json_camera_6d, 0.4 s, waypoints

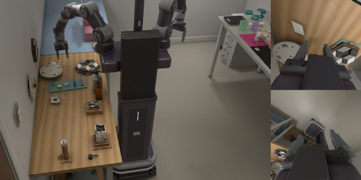R 301 -384 2119, -5 76 64, 85 37 -38, 94. L -554 -255 2210, -3 76 65, 94 -20 28, 56. Base. Camera 1336, 5 -76 -64
{"right": {"position": [0.301, -0.384, 2.119], "rotation": [0.523, -0.530, 0.667, 0.851, 0.367, -0.376], "gripper": 0.094}, "left": {"position": [-0.554, -0.255, 2.210], "rotation": [-0.337, -0.616, 0.712, 0.941, -0.195, 0.276], "gripper": 0.056}, "base": [0.000, 0.000, 0.000]}

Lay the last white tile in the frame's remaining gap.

{"right": {"position": [0.301, -0.385, 2.119], "rotation": [0.523, -0.531, 0.667, 0.851, 0.366, -0.376], "gripper": 0.094}, "left": {"position": [-0.637, -0.240, 2.221], "rotation": [-0.567, -0.548, 0.615, 0.823, -0.337, 0.458], "gripper": 0.056}, "base": [0.000, 0.000, 0.000]}
